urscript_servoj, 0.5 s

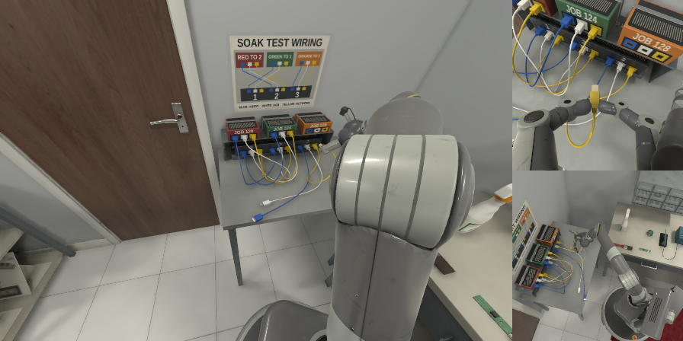R joints -48 20 -70 96 37 82 -22, 677 87 163, 43 47 -77, 77 -63 4, 9, tips 0 -22 158, 30 126 156, 0 10 161, -30 125 156. Torso joints 500. Base. Head 17 41. Camera 37 206 558, 71 20 -67, 28 -96 1
servoj([-0.8450, 0.3408, -1.2137, 1.6791, 0.6487, 1.4291, -0.3797])
rq_move(240)
set_thumb([0.000, -0.022, 0.158])
set_index([0.030, 0.126, 0.156])
set_middle([0.000, 0.010, 0.161])
set_ring([-0.030, 0.125, 0.156])
set_torso([0.500])
set_base([0.000, 0.000, 0.0000])
set_head([0.2887, 0.7211])

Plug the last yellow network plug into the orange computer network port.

servoj([-0.8009, 0.5385, -1.2621, 1.5552, 0.8178, 1.2996, -0.0573])
rq_move(255)
set_thumb([0.000, -0.002, 0.147])
set_index([0.030, 0.127, 0.156])
set_middle([0.000, -0.020, 0.138])
set_ring([-0.030, 0.127, 0.156])
set_base([0.000, 0.000, -0.0002])
